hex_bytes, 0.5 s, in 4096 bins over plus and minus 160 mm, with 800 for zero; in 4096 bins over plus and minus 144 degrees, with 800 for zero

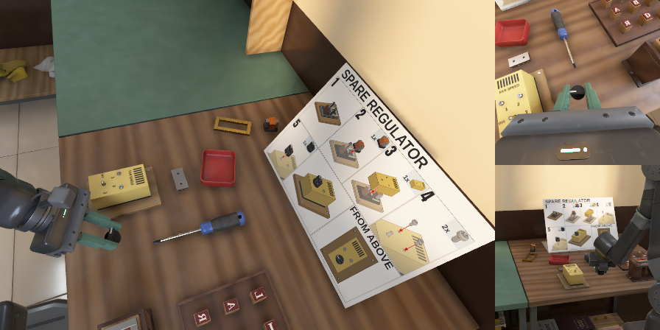R -193 565 215, 64 77 4, 6 0 -100, 28. Camera 1363, 10 81 58, 99 -12 0

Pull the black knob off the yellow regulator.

6F786597F7F280180DFEF
